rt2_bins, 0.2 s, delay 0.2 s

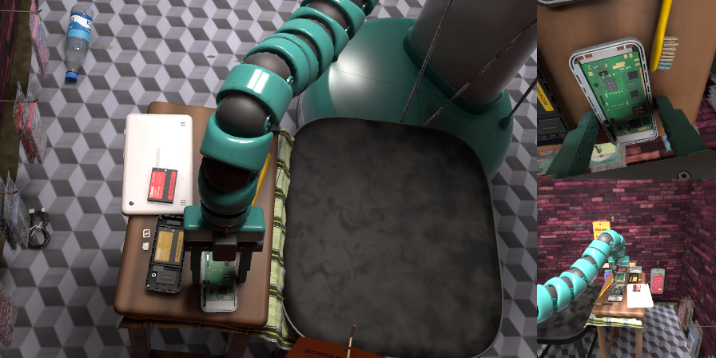R 766 185 527, 20 28 -94, -82 57 0, 58. Camera 1012 419 1455, -38 -30 -87, -78 61 13

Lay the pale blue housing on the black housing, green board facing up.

0 128 128 128 128 128 128 131
